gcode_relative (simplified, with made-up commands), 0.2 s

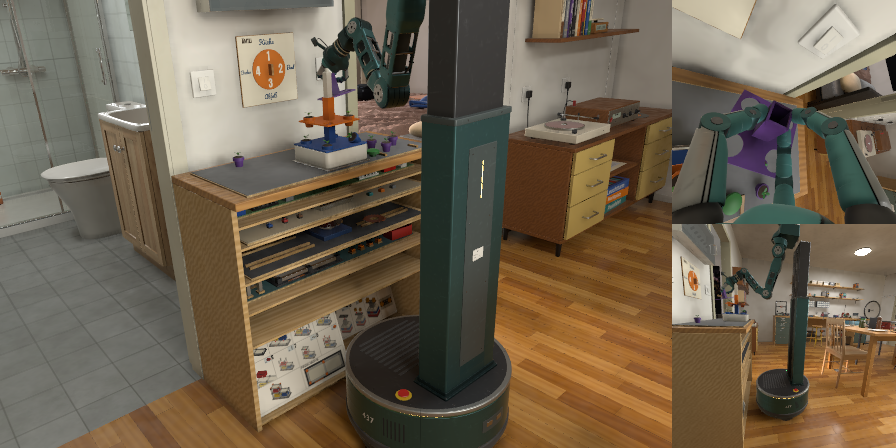R 550 -121 1091, 67 -44 -60, -38 -89 23, 26, tips 0 -30 154, 15 8 155, -14 8 154. Base. Camera -976 1150 1307, 72 -59 -37, -65 -76 -4

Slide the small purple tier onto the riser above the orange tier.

G91 G1 X-13.2 Y16.1 Z32.9 A-0.8 B-1.4 C-9.9 S10.7
